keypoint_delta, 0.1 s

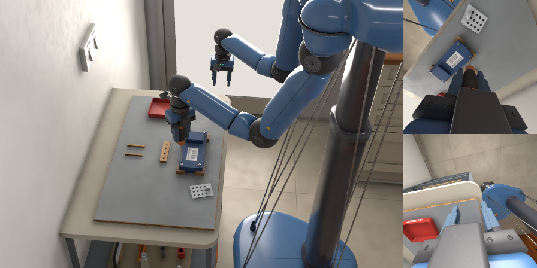R 91 1367 1844, 0 100 0, 99 0 -10, 50. L -68 1279 1405, 0 100 0, -86 0 -51, 33. Base. Camera 1468, 0 67 74, 100 0 0

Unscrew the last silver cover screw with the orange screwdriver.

R500500500 L500498499531501512468500488 B500500500
